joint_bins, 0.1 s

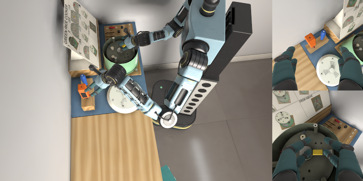R joints 14 -6 -51 104 -39 -102 153, 468 -25 943, 65 -31 -69, -43 -90 0, 32, tips 19 -24 131, 19 24 131, -19 23 131, -19 -24 131. L joints 16 53 6 118 61 -92 96, 508 349 1079, 55 -16 -82, -28 -96 0, 112, tips 19 66 131, 19 -66 131, -19 -66 131, -19 66 131. Torso joints 750. Base. Camera 237 772 1971, 7 -42 -90, -98 -20 2

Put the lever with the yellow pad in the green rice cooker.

131 131 131 135 133 126 121 69 128 128 128 128 127 128 128 128 128 128 128 128 128 128 128 128 128 128 128 255 128 128 128 128 128 128 128 128 128 128 128 128 128 128 128 128
